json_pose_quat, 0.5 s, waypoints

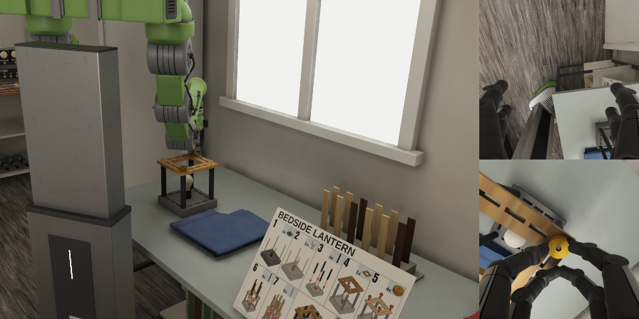R 527 -97 203, 1 -1 -100, 100 9 0, 20, tips 17 -18 146, 18 18 146, -18 5 145, -18 -4 145. L 470 422 340, 0 -1 -100, 75 -66 0, 126, tips 18 74 147, 18 -74 147, -18 -74 147, -18 74 147. Base. Camera -1151 -778 826, 90 27 -34, 29 -95 4
{"right": {"position": [0.527, -0.097, 0.203], "rotation": [0.005, 0.673, 0.740, -0.001], "gripper": 0.020, "thumb": [0.017, -0.018, 0.146], "index": [0.018, 0.018, 0.146], "middle": [-0.018, 0.005, 0.145], "ring": [-0.018, -0.004, 0.145]}, "left": {"position": [0.470, 0.422, 0.340], "rotation": [0.002, 0.911, 0.413, -0.003], "gripper": 0.126, "thumb": [0.018, 0.074, 0.147], "index": [0.018, -0.074, 0.147], "middle": [-0.018, -0.074, 0.147], "ring": [-0.018, 0.074, 0.147]}, "base": [0.000, 0.000, 0.000]}

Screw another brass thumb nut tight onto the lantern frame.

{"right": {"position": [0.521, -0.096, 0.204], "rotation": [0.001, 0.764, 0.645, 0.001], "gripper": 0.005, "thumb": [0.018, 0.008, 0.133], "index": [0.015, -0.020, 0.124], "middle": [-0.018, -0.029, 0.121], "ring": [-0.018, 0.031, 0.120]}, "left": {"position": [0.470, 0.422, 0.341]}}
